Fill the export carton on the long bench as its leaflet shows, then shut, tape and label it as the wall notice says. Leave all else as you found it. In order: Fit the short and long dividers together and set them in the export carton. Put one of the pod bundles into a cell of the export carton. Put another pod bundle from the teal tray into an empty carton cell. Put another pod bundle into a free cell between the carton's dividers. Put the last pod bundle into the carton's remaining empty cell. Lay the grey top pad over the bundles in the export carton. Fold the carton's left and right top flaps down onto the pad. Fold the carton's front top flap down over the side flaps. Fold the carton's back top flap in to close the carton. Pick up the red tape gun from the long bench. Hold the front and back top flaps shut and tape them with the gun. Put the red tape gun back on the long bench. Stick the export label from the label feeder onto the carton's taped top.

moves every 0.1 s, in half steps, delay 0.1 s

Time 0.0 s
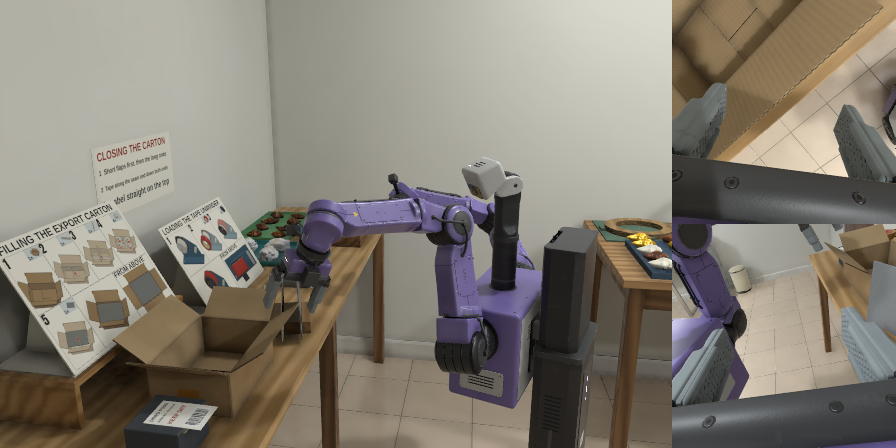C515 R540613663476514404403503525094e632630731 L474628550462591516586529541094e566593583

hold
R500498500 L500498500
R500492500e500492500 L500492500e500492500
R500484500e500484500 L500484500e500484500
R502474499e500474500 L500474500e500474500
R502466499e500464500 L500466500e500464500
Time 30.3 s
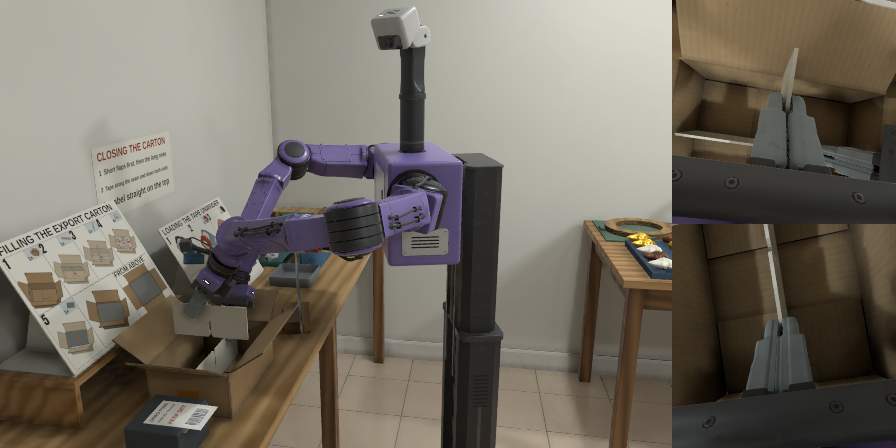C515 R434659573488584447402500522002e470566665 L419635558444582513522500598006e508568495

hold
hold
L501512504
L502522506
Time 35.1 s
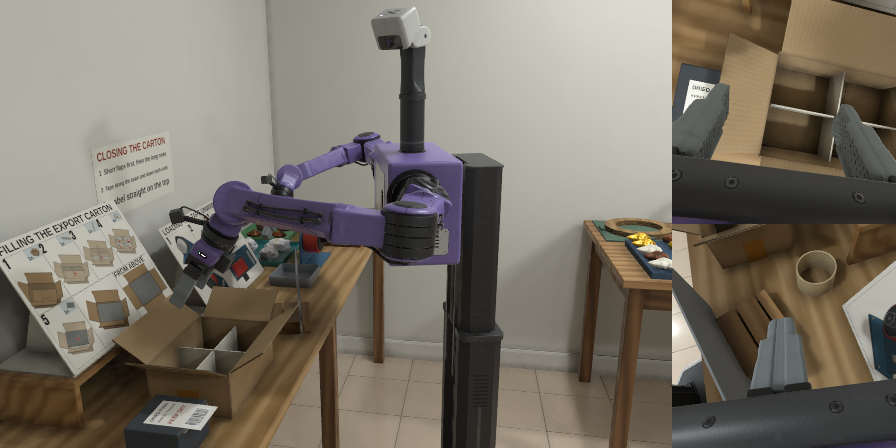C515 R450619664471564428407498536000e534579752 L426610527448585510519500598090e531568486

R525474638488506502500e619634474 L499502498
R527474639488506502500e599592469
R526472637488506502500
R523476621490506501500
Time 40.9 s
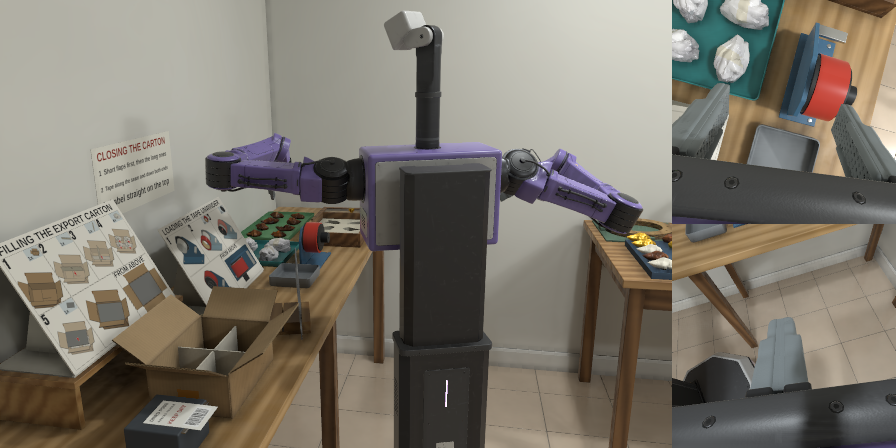C515 R634612729421555528534500594000e687601632 L457613749506585553599500488090e427568641

L425590557
L419598562
L418602561501498502500
L421602558
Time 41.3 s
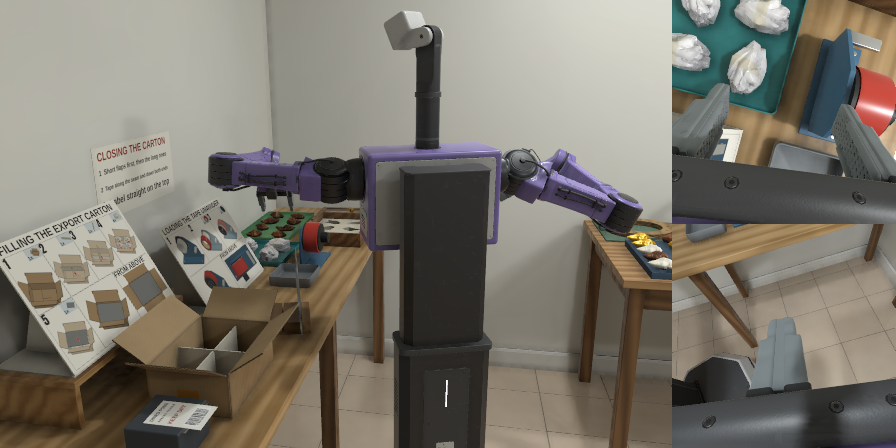C515 R634612729421555528534500594000e687601632 L446627758506585552599500489090e428569648

L437602550
L457602539
L477594525
L490580513
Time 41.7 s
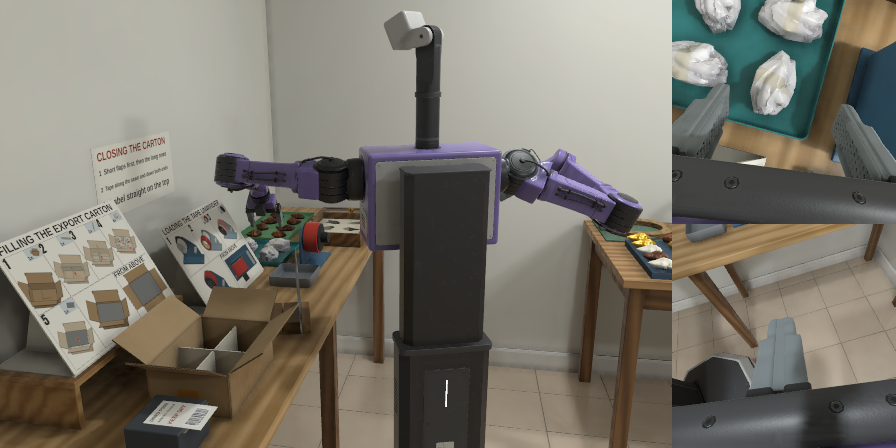C515 R634612729421555528534500594000e687601632 L436644765505585552599500490090e431572657

L498552507
L500526503500498500500
hold
hold
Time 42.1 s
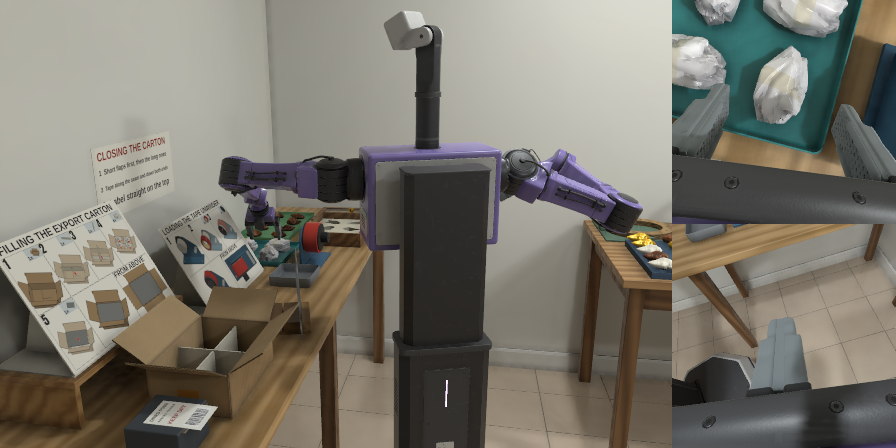C515 R634612729421555528534500594000e687601632 L435652767505585553600500490090e432574660

hold
L501516507500508500500
L500536516500518500500
L501558526500526500500
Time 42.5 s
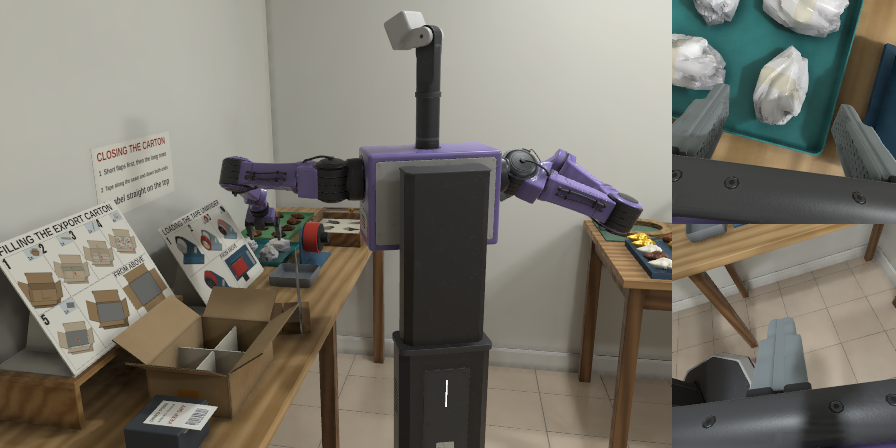C515 R634612729421555528534500594000e687601632 L435654767507585552599500487090e433575661

L502570530500530500497
L503568529502526499500
L503562526502520499500
L504554520
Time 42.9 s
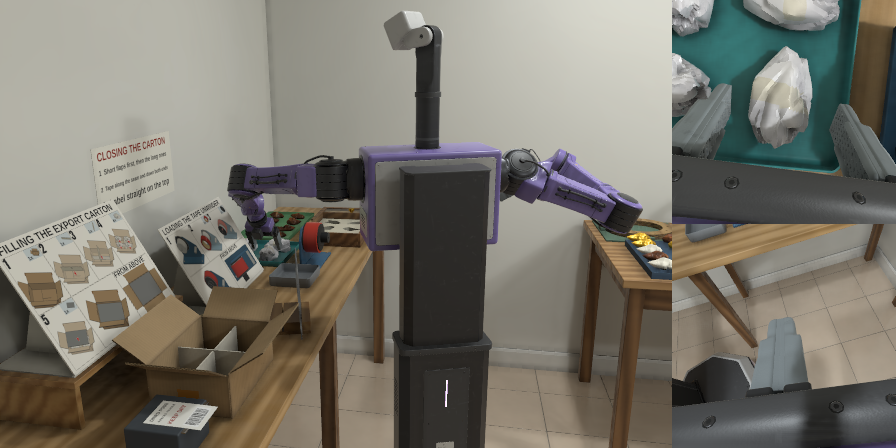C515 R634612729421555528534500594000e687601632 L436665772515585550596499473087e437583669

L503548516501506502500
L503534510
hold
hold
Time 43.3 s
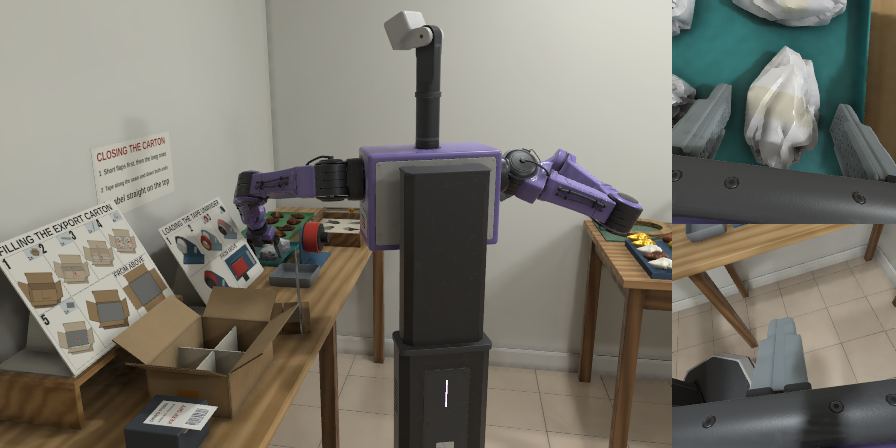C515 R634612729421555528534501594000e687601632 L436671774516585550595500470087e441587672

L500502500500500500497
hold
L500500500500500500497
hold
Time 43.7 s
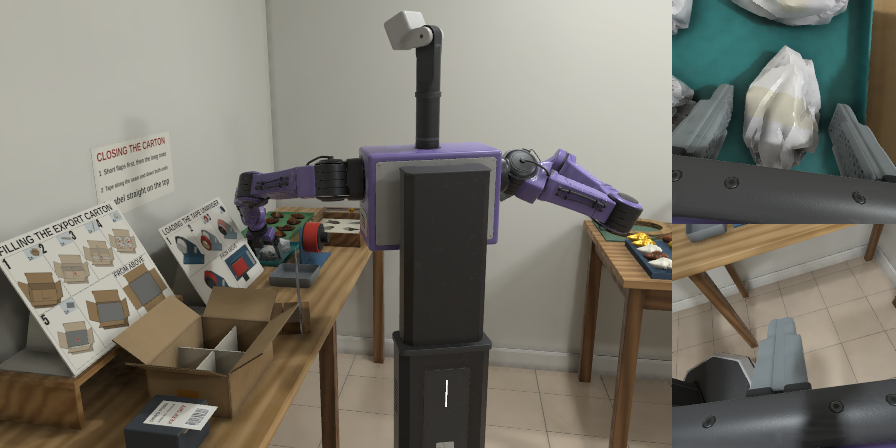C515 R634612729421555528534500594000e687601632 L436671774516585550595500470081e441588672

L500498500500500500497
hold
L499500498500500500497
hold
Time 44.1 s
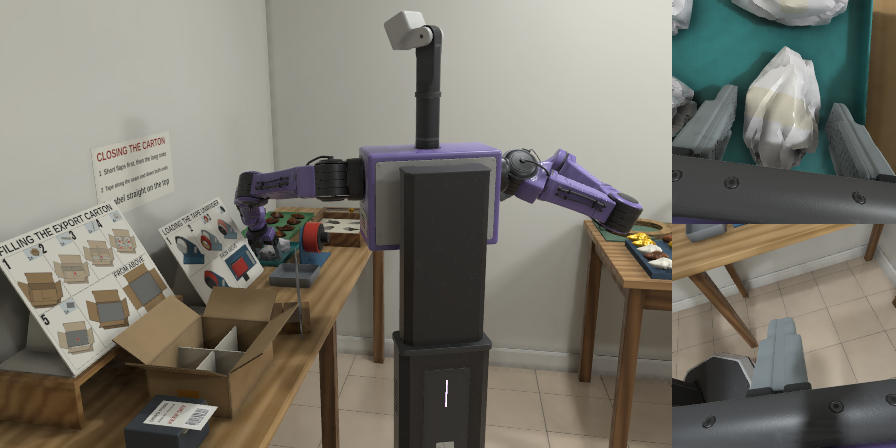C515 R634612729421555528534500594000e687601632 L436671774516585550595500470075e441588672

L500500500500500500497
L500500500
L500500500500500500497
hold
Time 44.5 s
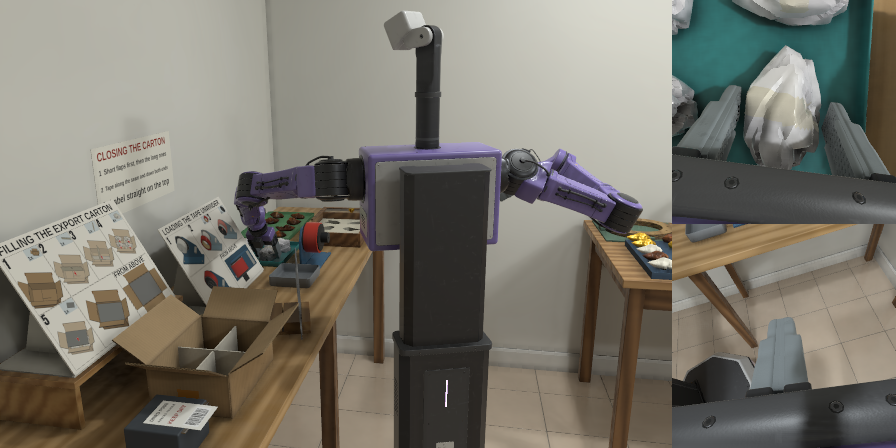C515 R634612729421555528534500594000e687601632 L436671774516585550595500470069e441588672

L500500500500500500497
hold
L500500500500500500497
hold
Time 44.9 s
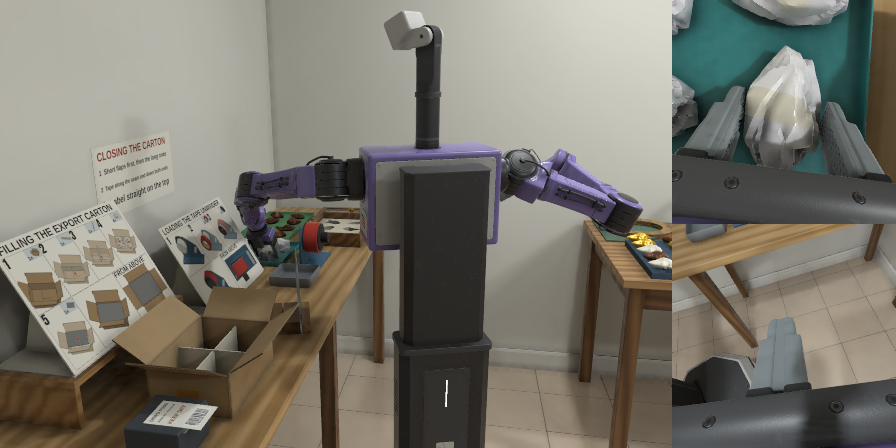C515 R634612729421555528534500594000e687601632 L436671774516585550595500470063e441588672

L500500500500500500497
hold
hold
L500500500500500500497
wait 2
L500478500
L500454500
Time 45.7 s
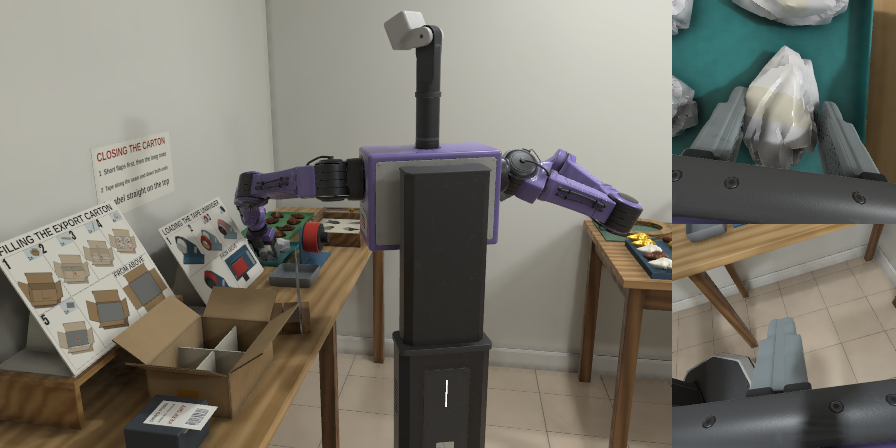C515 R634612729421555528534501594000e687601632 L436670774516585550595500470061e441587672

L500424500
L503408497500502500497
L506392495498504501500
L510380494495508504500
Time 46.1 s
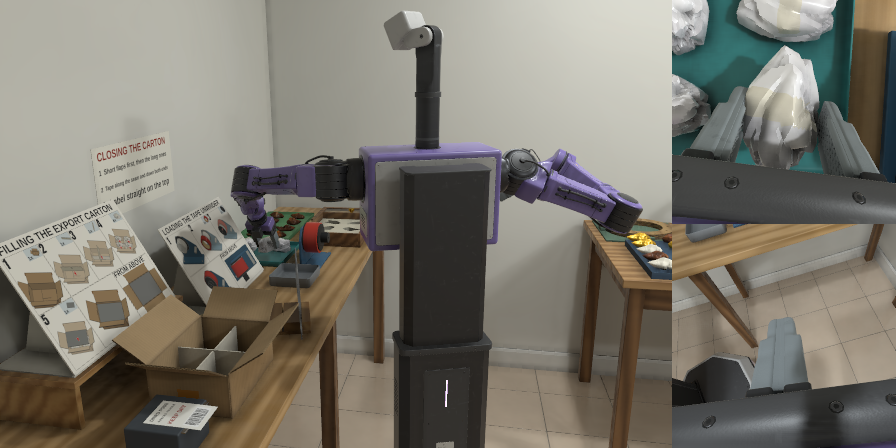C515 R634612729421555528534501594000e687601632 L436658774516585550595500469061e437580669

L515368493494512505500
L519362492494516508500
L530366486491526511500
L539380481486534514500
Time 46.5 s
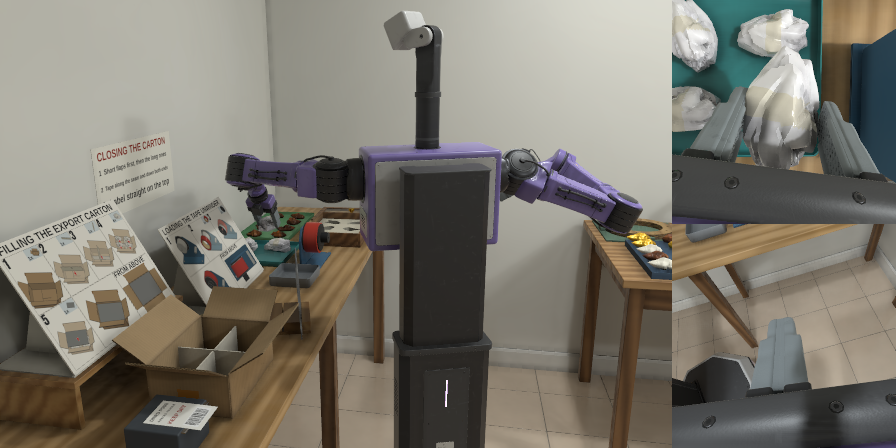C515 R634612729421555528534501594000e687601632 L439636773516587546592503462060e435571665

L552410475482544515500
L559438471479552518500
L565454469477556516500
L567458468477560516500
